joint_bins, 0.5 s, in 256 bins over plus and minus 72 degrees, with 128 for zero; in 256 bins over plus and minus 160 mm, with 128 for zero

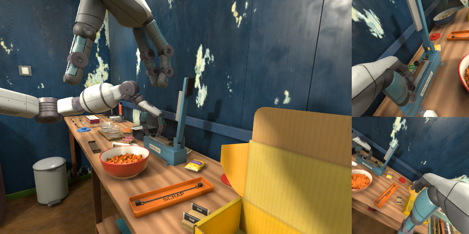R joints 113 78 -44 130 82 -94 48, 577 -353 359, 0 0 -100, 100 0 0, 119, tips 21 -14 152, 30 130 154, 6 130 155. L joints 98 34 -53 86 62 -71 7, 897 120 100, 0 -1 -100, -83 56 0, 33, tips 22 -32 153, 34 -85 154, 9 -85 154. Torso joints 309. Base. Camera 472 -652 345, 58 79 -18, 81 -59 2

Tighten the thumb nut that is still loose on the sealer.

128 128 128 128 128 128 128 255 128 128 128 128 128 128 128 128 128 134 117 126 122 119 123 142 70 128 128 128 128 128 128 128 128 128 128 128 128 128
